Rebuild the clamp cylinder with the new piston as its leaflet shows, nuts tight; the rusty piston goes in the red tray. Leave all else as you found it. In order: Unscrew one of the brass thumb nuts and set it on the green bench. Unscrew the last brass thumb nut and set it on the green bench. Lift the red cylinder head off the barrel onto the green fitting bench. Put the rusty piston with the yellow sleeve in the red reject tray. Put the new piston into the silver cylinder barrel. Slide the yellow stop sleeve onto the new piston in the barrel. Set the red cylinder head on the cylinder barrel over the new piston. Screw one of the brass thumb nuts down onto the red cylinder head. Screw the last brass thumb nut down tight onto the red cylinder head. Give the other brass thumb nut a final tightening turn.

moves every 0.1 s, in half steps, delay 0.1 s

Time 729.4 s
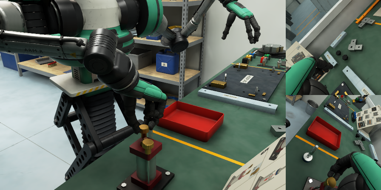C524 R500575372500600499564501577018t517532625i523564625m506565625r490542556l478542551e402515355 L589547485500600500433500574096t515512623i521394624m504394625r488393622l472396602e539559549

R505498502503380501500e611508494
R504498503501380502500
R504498504501380502500e613490511
R504498504501380502500e603484518
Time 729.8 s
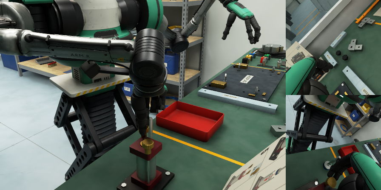C524 R500575371501600499486501599018t516532624i524564625m506566625r490543556l478542551e422517353 L589547485500600500433500574096t515512623i521394624m504394625r488393622l472396602e539560549

R503498505501380502500
R503498505499378503500e580478525
R501498506499378503500e569468526
R501498506499380503500e552446528
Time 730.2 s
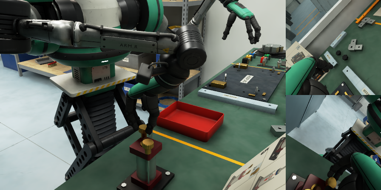C524 R500575371501600500417501556018t516532624i524564625m506565625r490543556l478542551e440514357 L590547485500600500433500574096t515512623i521394624m504394625r488393622l472396602e539559549

R499498507499414503500
R498498505499458503500
hold
hold
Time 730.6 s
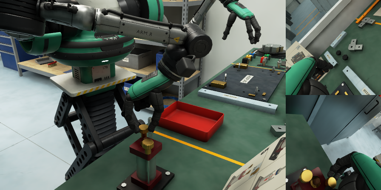C524 R501575371500600500400500510018t516532624i524563625m506565625r490543556l478542551e447507360 L590547485500600500433500574096t515512623i521394624m504394625r488393622l472396602e539559549

R498498505
Rt498507498i500499500m500497499
R498498505500506500500t500502500m500499500
R498496505500512500500t500499500i500501500m500501500
R497496504501524502500t500499500i500502500m500502500
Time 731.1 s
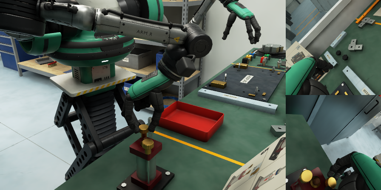C524 R500574371501600500401501512019t516530625i524564625m507566625r490543556l478542551e447507360 L590547485500600500433500574096t515512623i521394624m504394625r488393622l472396602e539559549

R499496503501544502500t499499500i500502500m500502500e494502496
R498498501500576500500t500498500i500503500m500503500
R500498500500604500500t500497499i500503500m500503500e461506484
R497498499502618499500m500501500
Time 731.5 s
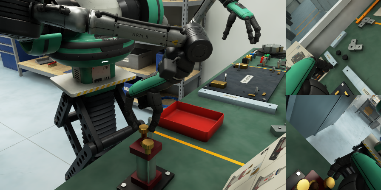C524 R500574372500600499412501548025t516528625i524567625m507569625r490543556l478542551e445508359 L590547485500600500433500574096t515512623i521394624m504394625r488393622l472396602e539560549

R499498498502620499500t500497500r500499502l500499502e428502478
R497500499502620499500i500501500r500497504l500499503
R500498500502620499500r500498506l501498506e403498481
R500496500502620499500m500501500r500500504l500499504
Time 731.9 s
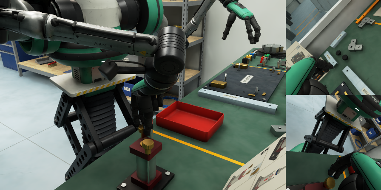C524 R500574372500600499476501597030t516524624i524569625m507569625r490541559l478541553e432509355 L590547485500600500433500574096t515512623i521394624m504394625r488393622l472396602e539559549

R500498500502620499500r500500503l500500503
R498498501502620499500r500500502l500500502e391492505
R498498501501616497500r500500502
R501498502501608497500r500500502l501500501e417478517
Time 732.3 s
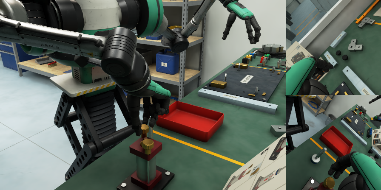C524 R500574372499600499556501583030t516524624i524569625m507570625r490541564l478540558e411509354 L590547485500600500433500574096t515512623i521394624m504394625r488393622l472396602e539559549

R501498502501600497500t499500500r500500502l501500501
R501498502501590497500
R499500503502580499500
R500498504500574500500l500499501e485482510
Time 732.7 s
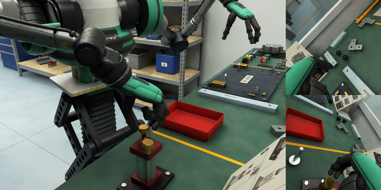C524 R500574372499600500595500530031t515524624i524569625m507570625r490541566l479540559e398504358 L590547485500600500433500574096t515512623i521394624m504394625r488393622l472396602e539559549

R499498503500576500500e488500504
R501500502500580500500e497522495
R500500500500586500500e512532487
R502500499500596500500e540530482
